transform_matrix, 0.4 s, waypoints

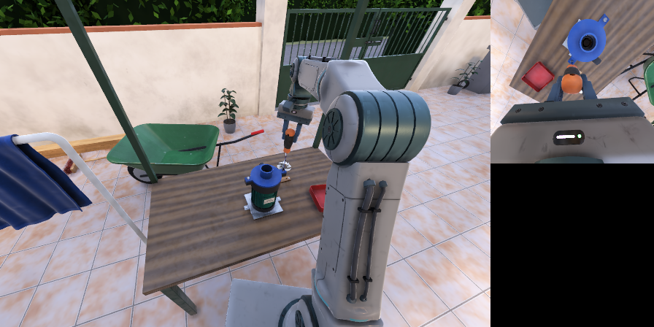R 573 61 381, -5 3 -100, 37 93 1, 32. Base. Head 7 42. Camera 6 160 750, 73 9 -67, 12 -99 0
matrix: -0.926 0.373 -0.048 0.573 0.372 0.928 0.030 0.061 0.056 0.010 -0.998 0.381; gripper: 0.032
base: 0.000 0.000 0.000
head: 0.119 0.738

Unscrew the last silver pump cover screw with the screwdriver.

matrix: -0.809 -0.585 -0.052 0.572 -0.584 0.811 -0.034 0.065 0.062 0.003 -0.998 0.378; gripper: 0.022
head: 0.116 0.738
